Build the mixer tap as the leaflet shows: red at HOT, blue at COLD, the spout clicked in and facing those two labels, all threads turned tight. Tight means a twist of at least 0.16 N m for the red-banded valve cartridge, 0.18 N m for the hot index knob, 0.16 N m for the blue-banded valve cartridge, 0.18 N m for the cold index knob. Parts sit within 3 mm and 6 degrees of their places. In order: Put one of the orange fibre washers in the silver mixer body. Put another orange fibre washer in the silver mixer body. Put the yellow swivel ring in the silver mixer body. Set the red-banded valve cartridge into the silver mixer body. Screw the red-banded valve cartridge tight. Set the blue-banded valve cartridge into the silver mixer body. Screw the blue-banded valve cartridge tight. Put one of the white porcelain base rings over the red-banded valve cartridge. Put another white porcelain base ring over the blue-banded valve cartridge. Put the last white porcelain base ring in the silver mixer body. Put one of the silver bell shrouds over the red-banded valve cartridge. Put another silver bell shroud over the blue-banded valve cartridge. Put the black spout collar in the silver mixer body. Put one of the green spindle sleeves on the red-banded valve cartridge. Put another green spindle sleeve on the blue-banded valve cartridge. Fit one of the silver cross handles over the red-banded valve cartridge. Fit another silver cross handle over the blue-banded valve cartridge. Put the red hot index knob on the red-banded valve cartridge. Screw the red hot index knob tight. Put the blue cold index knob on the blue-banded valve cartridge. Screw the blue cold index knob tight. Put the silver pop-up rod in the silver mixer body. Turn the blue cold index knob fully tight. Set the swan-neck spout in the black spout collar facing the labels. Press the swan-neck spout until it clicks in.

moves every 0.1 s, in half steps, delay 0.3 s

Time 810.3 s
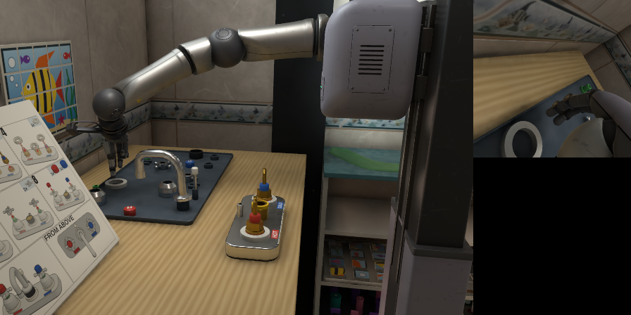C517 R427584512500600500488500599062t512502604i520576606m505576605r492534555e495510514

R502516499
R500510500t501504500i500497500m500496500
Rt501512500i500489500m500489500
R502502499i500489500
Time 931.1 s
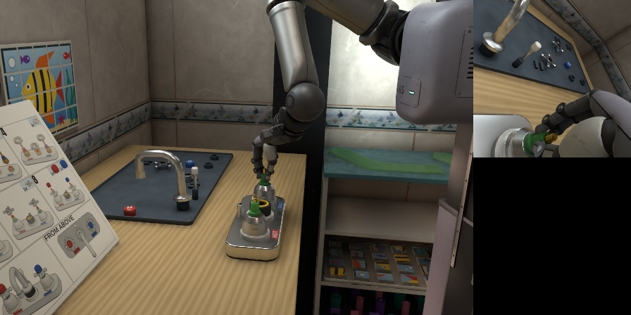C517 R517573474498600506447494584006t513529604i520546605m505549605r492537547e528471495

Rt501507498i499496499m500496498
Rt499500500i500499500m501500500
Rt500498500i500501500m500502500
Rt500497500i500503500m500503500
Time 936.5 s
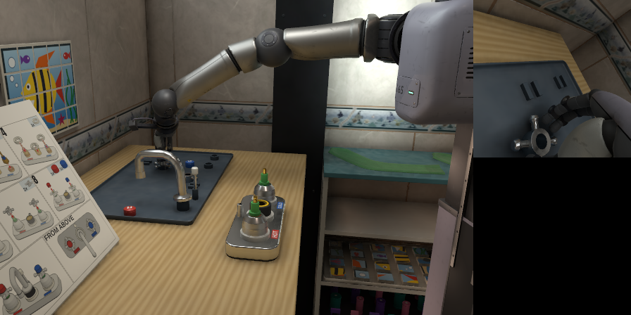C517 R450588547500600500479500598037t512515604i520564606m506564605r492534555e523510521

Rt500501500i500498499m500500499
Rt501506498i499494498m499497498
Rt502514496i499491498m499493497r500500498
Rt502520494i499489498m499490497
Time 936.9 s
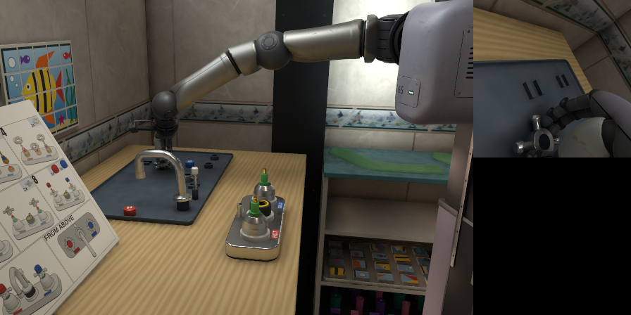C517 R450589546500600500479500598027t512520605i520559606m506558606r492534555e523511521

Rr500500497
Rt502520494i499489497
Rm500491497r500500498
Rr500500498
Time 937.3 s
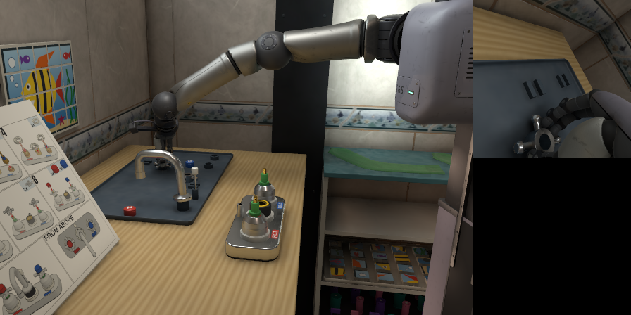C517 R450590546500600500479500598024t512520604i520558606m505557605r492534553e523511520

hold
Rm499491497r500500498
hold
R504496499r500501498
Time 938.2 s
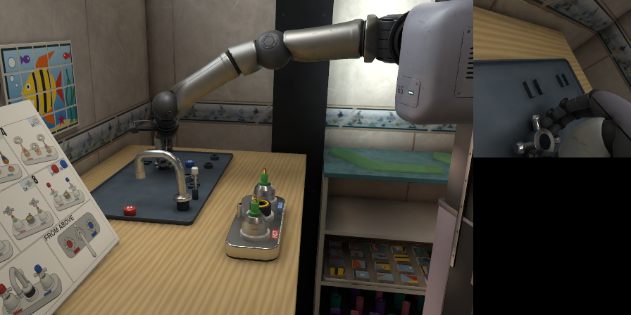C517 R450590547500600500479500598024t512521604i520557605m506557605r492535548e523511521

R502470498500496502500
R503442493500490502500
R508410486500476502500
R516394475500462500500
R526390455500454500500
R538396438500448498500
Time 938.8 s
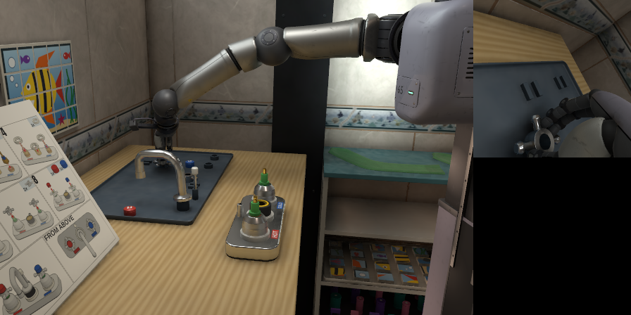C517 R450587546500600500477500597024t512521604i520557605m506557605r492536548e524507522

R546412420500448500500
R553426409500446498500
R557440398500448500500
R560450394500448498500
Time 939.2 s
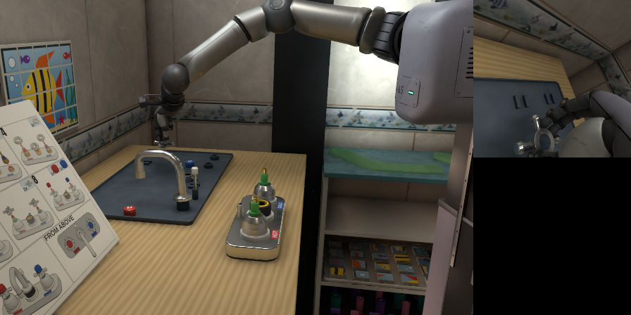C517 R453571541499600500457500590024t512521604i520557605m506557605r492536548e529488530

R561460391500448500500
R561468389500446500500
R563476387500446500500t504520494r499501499
R562482385500446498500
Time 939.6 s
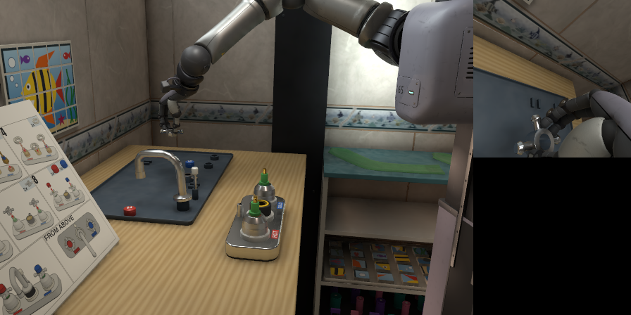C517 R461560527499600500433499574024t512521604i520557605m506557605r492536548e536475535

R562486385500448498500
R562490385500448498500
R563494387500448500500
R563496387500446500500
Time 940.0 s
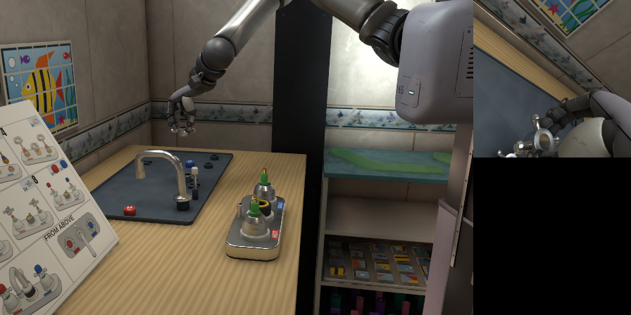C517 R470556509499600500414499551024t513521604i520557605m506557605r491536547e540468535

R563496387500446500500
R562498385500446500500
R562498385500448500500
R564500385500448500500e485494464
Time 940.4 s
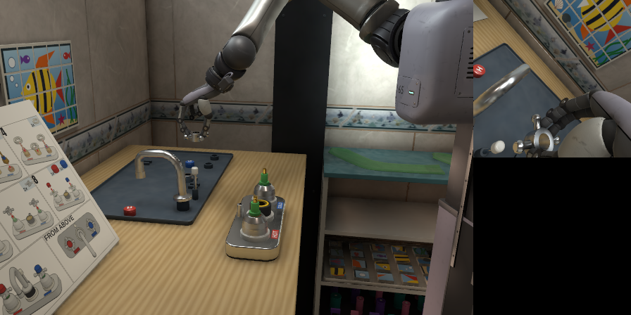C517 R480555491500600500403500525024t513520604i520557605m506556605r491536547e541465532

R563500387500448498500e485498462
R563500387500448498500t501520494
R563500387500448498500
R562500385500446500500
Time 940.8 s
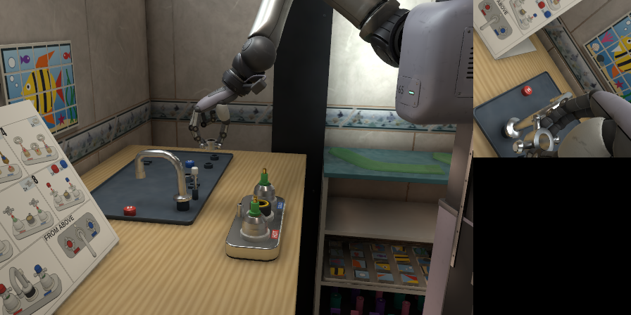C517 R489555474499600500400499496024t513520604i520557605m506556605r491536547e539463526

R562500385500446500500
R563502387500448500500
R558502396498452500500
R551506409498458500500e484508448
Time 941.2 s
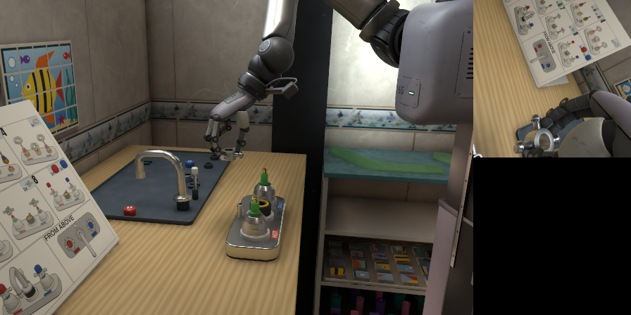C517 R499555456500600501405500468024t512521604i520557605m506557605r491536547e537462519

R535514437498470500500e481518465
R521524462500482500500e480526477
R511522482e484522489
hold
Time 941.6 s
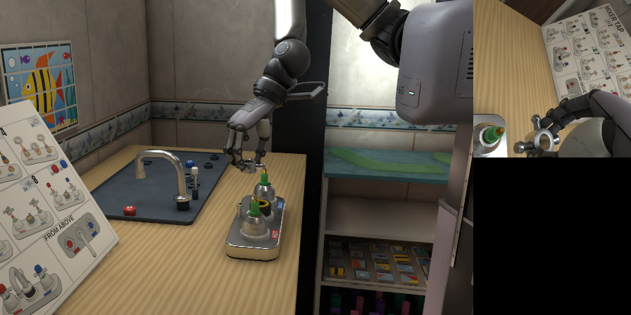C517 R508556439499600500417500444024t512521604i520557605m506557605r491536547e535462509

hold
hold
hold
hold
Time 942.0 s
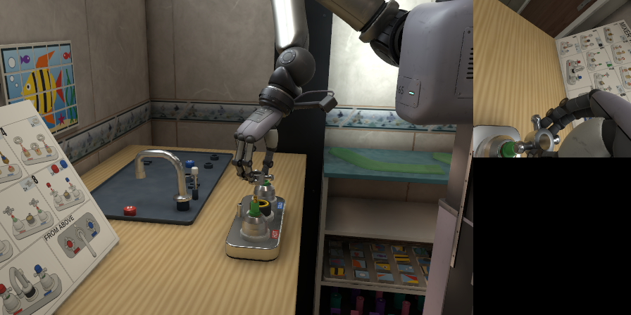C517 R511559434500600500422500437024t512521604i520557605m506557605r491536547e532465506

hold
R500500500
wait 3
R497518496503502495500
R495534495506506491500
R492544491512508486500
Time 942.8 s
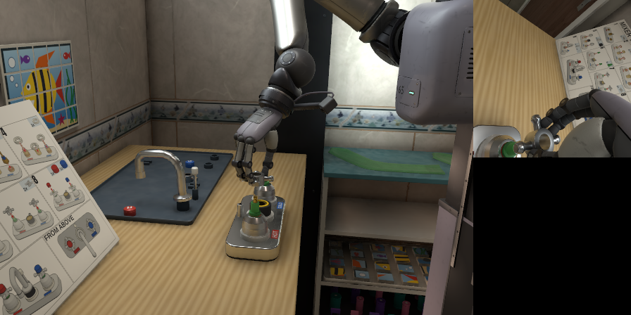C517 R511559435500600500422500437024t512521604i520557605m506557605r491536547e532465506

R490540492511510484500
R495530493t503520494i499491498m498491497
R497522496
R500514498
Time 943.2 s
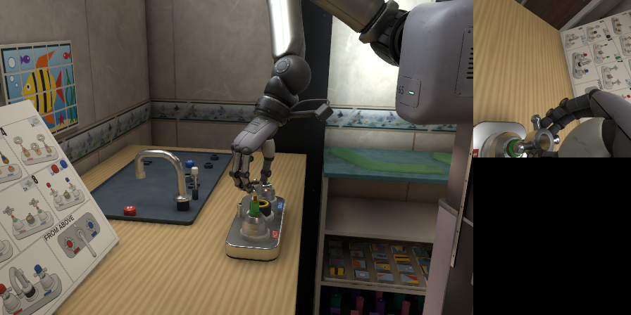C517 R510564434505600504420506440024t512521604i520557605m506557605r491536547e530467502

R502510500
hold
R506504501
R507504503
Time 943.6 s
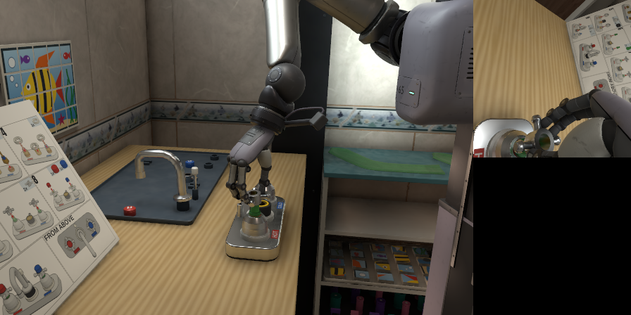C517 R509568433509599506419511442024t513521604i520558606m505557605r491536547e530469498

R509504504
R509504506499500504500
R507506505496500509500t501519494i500489497
R505502503492500514500
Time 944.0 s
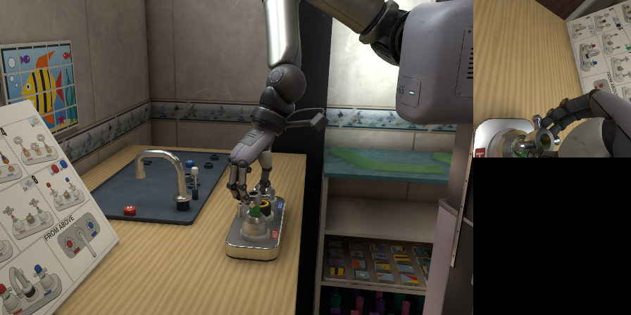C517 R509568434509599506419510442024t513521604i519558606m505557605r491536547e529469498

R502502502488500514500
R502500500490500512500
hold
hold
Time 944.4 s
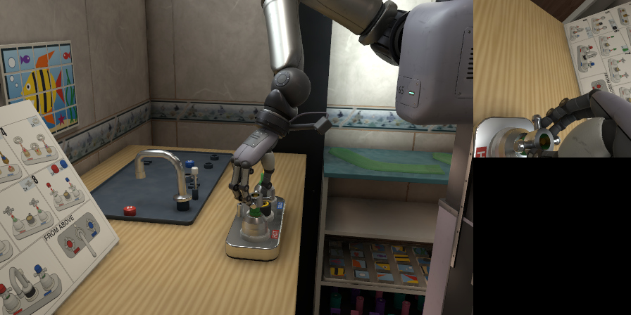C517 R510569434504600504419505442024t513521604i520558606m505557606r491536547e528471500

hold
hold
R502498500
R502502500
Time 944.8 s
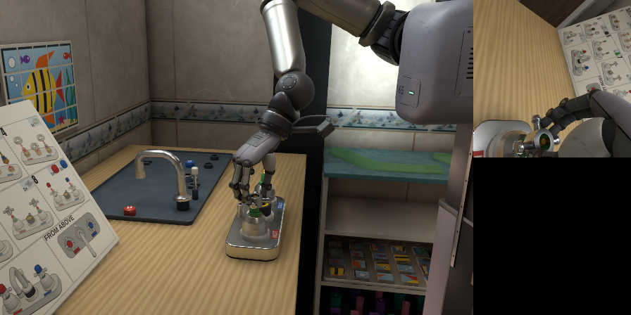C517 R510569434500600500419500442024t512521604i520558606m505557606r491536547e527473503

R502510500
R502516500
R502516500
R500514498
hold
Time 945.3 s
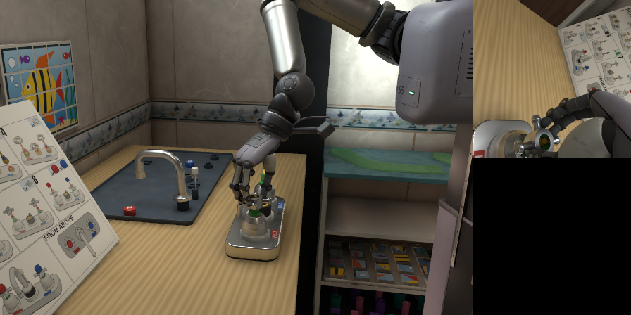C517 R510570434500600500419500442024t512521604i520558606m505557606r491536547e527474503

R500506498
R502502500
hold
hold
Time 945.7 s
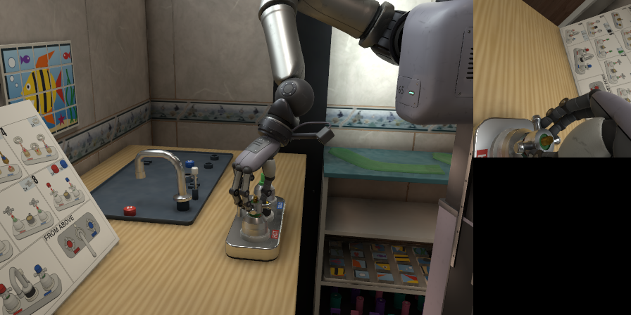C517 R510572434500600500419500442024t512521604i520557606m505557606r491536547e526476502

hold
Rt500510498i500495499m500495499
Rt500501500i500499500m500499500
Rt500499500i500502500m500502500
Rt500498500i500503500m500503500
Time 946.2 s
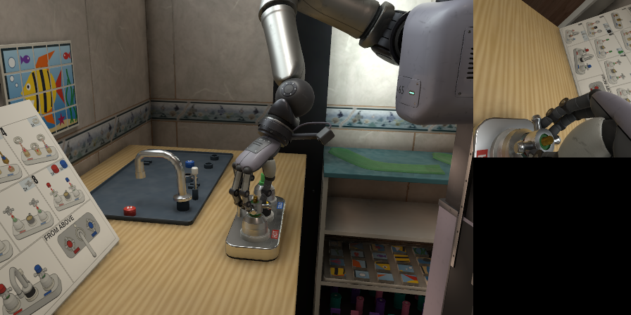C517 R510572434500600500419500442024t512520604i520557606m505557606r491536547e526476502

Rt500497500i500504500m499504500
Rt500495500i500506500m500506500r500499502
Rt501496500i500504500r500499504
Rt501498500m500502499r500499504
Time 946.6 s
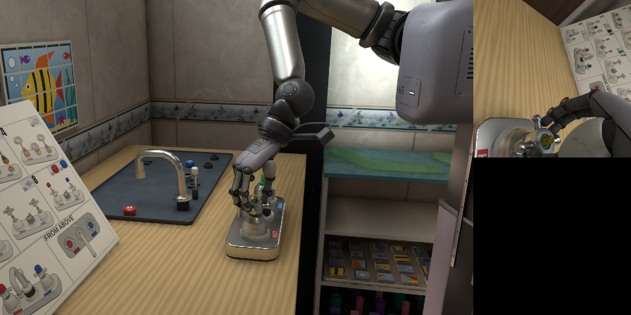C517 R510572434500600500419500442030t512518604i520560606m505560606r491536547e526476502

Rr501499505
Ri500499500r501499504
Rr500499504
hold
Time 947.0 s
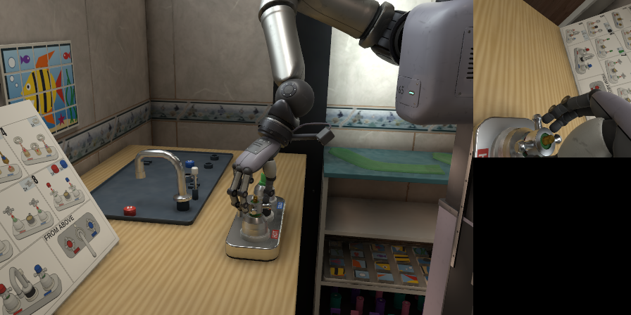C517 R510572434500600500419500442038t513514604i520565606m505564605r491535551e526476502

hold
hold
R500486500
R500462500
R490450522500504500500
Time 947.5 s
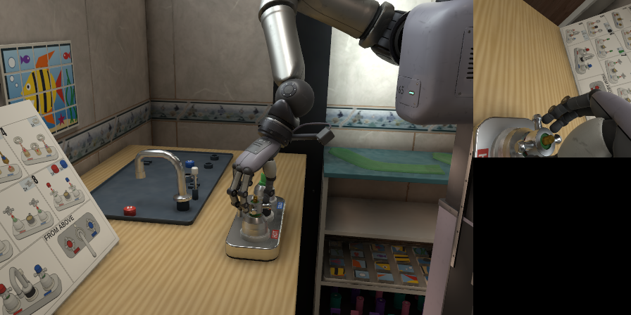C517 R510572434500600500419500442038t513514604i520564606m505564605r491534555e526476502

R474456560500508500500
R459472599500514500500e524474585
R447486621500516500500e525486601
R442494630500516500500e529494604
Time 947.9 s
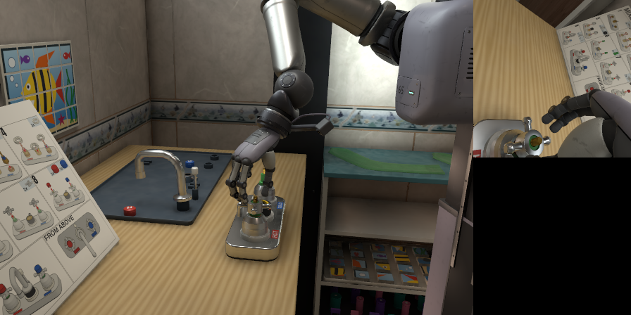C517 R509567436500600500418500442038t513514604i520564606m505564605r491534555e528472503

R442498630502516500500e534496597
R442498630502516500500
R442498630502518500500
R442498630500518500500
